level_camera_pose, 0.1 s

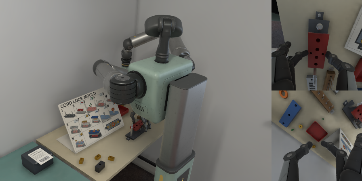R -19 785 1687, 0 100 0, 21 0 -98, 23, tips 0 -21 144, 23 103 129, 0 19 147, -23 103 129. L 90 950 1449, 1 100 -1, -81 1 59, 46, tips 0 33 145, 23 -77 145, 0 -31 146, -23 -78 145. Base. Camera 1018, 3 44 90, 100 -8 0
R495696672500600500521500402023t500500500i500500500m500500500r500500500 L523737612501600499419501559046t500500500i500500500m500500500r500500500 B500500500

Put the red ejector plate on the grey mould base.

R495696672500600500521499402023i500500499r500500499 L523738612500600497419502559031t500483496m500527491
